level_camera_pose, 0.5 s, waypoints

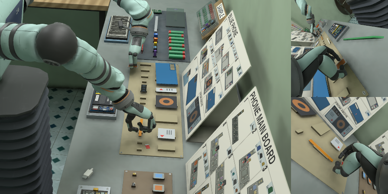R 28 827 1169, 0 100 0, 100 0 -5, 4, tips 15 27 90, 15 52 91, 5 36 63. L -3 832 1594, 0 100 1, 9 0 100, 9, tips 15 -24 90, 15 -54 92, 5 -38 53. Base. Camera 853, 3 52 86, 100 -5 0
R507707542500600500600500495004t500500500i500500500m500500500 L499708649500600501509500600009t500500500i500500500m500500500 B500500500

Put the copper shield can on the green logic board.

Rm500501500 L483705620499600500506500600000t500496498i500504498
